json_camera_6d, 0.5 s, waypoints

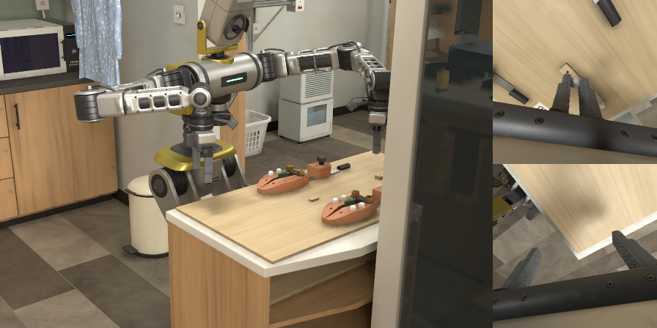R -119 19 1766, 0 94 33, 32 32 -89, 106. L 396 -47 1992, 0 94 33, 28 -31 91, 14. Base. Camera 712, 1 -94 -33
{"right": {"position": [-0.119, 0.019, 1.766], "rotation": [0.946, -0.104, 0.308, 0.325, 0.317, -0.891], "gripper": 0.106}, "left": {"position": [0.396, -0.047, 1.992], "rotation": [-0.959, -0.093, 0.269, 0.284, -0.314, 0.906], "gripper": 0.014}, "base": [0.000, 0.000, 0.000]}

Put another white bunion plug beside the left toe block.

{"right": {"position": [-0.119, 0.019, 1.766], "rotation": [0.946, -0.104, 0.308, 0.325, 0.317, -0.891], "gripper": 0.106}, "left": {"position": [0.216, -0.022, 1.917], "rotation": [-0.758, -0.218, 0.615, 0.652, -0.241, 0.719], "gripper": 0.000}, "base": [0.000, 0.000, 0.000]}
